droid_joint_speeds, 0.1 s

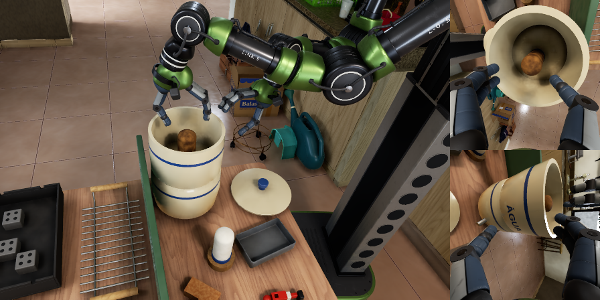R joints -32 -1 104 7 -85 8, 522 65 273, 72 44 -54, 55 11 83, 95, tips 0 -57 146, 12 56 147, -12 56 147. L joints -9 33 74 -5 -84 -170, 657 135 326, -28 -1 -96, 96 4 -28, 83, tips 0 50 146, 12 -50 147, -12 -50 147. Torso joints 845. Base. Camera 640 788 806, -11 -74 -67, -99 5 10

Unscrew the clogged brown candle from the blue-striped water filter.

[0.08, 0.03, -0.09, -0.09, 0.17, -0.37, 0.24, 0.000, 0.000, 0.000, 0.000, 0.000, 0.000, 0.000, 0.000, 0.000, 0.00, -0.01, 0.02, 0.00, -0.01, 0.00, 0.34, 0.000, 0.000, 0.000, 0.000, 0.000, 0.000, 0.000, 0.000, 0.000, 0.000, 0.000, 0.000, 0.00]
